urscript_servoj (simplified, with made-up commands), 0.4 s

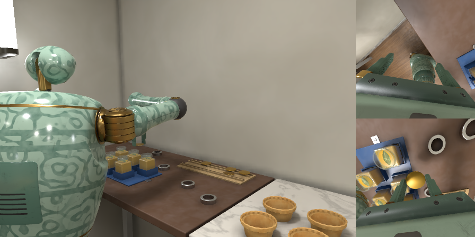R joints 106 37 -91 88 131 -112 37, 555 -202 119, 1 0 -100, 77 -64 0, 49. L joints 92 48 -65 107 144 -140 113, 481 236 153, 0 -1 -100, 0 -100 1, 110. Torso joints 271. Base. Camera -772 -491 435, 99 7 -14, 6 -100 -2
right: servoj([1.8515, 0.6514, -1.5956, 1.5400, 2.2845, -1.9587, 0.6477])
right: rq_move(141)
left: servoj([1.6014, 0.8301, -1.1368, 1.8753, 2.5144, -2.4469, 1.9679])
left: rq_move(0)
set_torso([0.271])
set_base([0.000, 0.000, 0.0000])

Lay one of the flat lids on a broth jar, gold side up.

right: servoj([1.8828, 0.4586, -1.6212, 1.4911, 2.3156, -1.9401, 0.7795])
right: rq_move(145)
left: servoj([1.6025, 0.8289, -1.1376, 1.8755, 2.5148, -2.4467, 1.9695])
set_base([0.000, 0.000, 0.0005])
